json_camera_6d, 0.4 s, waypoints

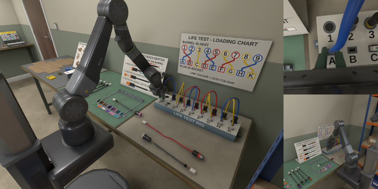R 136 18 1012, 33 57 75, 76 32 -57, 16. Base. Camera 605, -2 -86 -51
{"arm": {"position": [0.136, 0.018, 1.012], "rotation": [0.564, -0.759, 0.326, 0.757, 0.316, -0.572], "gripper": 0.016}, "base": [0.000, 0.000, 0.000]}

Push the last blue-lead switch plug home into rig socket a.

{"arm": {"position": [0.136, 0.027, 1.017], "rotation": [0.557, -0.763, 0.328, 0.764, 0.315, -0.563], "gripper": 0.000}, "base": [0.000, 0.000, 0.000]}
